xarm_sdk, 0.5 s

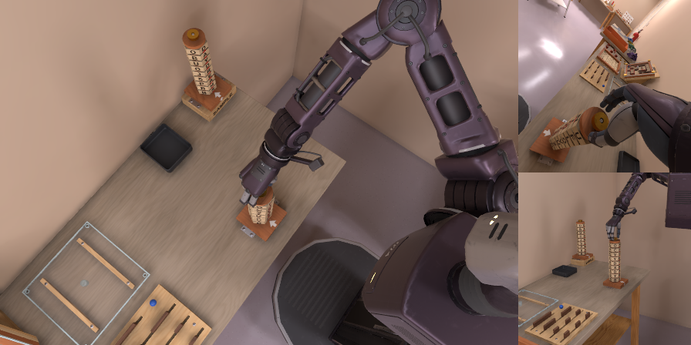R 398 0 273, 0 0 -100, 11 99 0, 46, tips 13 10 105, 20 68 105, 5 69 105, -8 34 55, -18 33 50. Base. Camera 263 178 1083, 20 -25 -95, -79 -61 0
arm.set_servo_cartesian([398.0, -0.3, 273.5, 179.9, 0.1, 173.6])
arm.set_gripper_position(482)
arm.move_thumb(13.0, 10.0, 104.6)
arm.move_index(19.9, 68.1, 105.4)
arm.move_middle(5.0, 68.5, 105.2)
arm.move_ring(-8.3, 34.0, 55.4)
arm.move_little(-18.2, 32.9, 49.6)
base.move(0.0, 0.0, 0.0)

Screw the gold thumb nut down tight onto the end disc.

arm.set_servo_cartesian([399.0, -2.6, 273.1, 180.4, 0.2, 198.4])
arm.set_gripper_position(341)
arm.move_thumb(13.0, 19.8, 103.5)
arm.move_index(19.9, 61.7, 104.2)
arm.move_middle(5.0, 62.5, 104.0)
arm.move_ring(-8.3, 34.0, 54.3)
arm.move_little(-18.0, 32.9, 49.6)
base.move(0.0, -0.1, 0.0)
